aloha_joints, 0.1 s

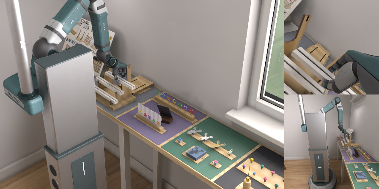R joints 87 46 129 -35 3, 104 -454 985, 4 -3 -100, 1 -100 3, 11, tips 15 28 124, 15 63 126, 7 45 63. Torso joints 850. Base. Camera -1578 868 2245, 63 -56 -54, -67 -75 -1
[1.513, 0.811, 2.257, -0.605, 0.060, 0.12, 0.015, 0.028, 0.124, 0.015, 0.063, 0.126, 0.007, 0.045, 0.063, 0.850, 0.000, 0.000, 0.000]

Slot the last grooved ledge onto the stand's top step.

[1.517, 0.810, 2.258, -0.604, 0.058, 0.00, 0.016, 0.040, 0.122, 0.016, 0.052, 0.123, 0.007, 0.045, 0.063, 0.850, 0.047, 0.000, 0.001]
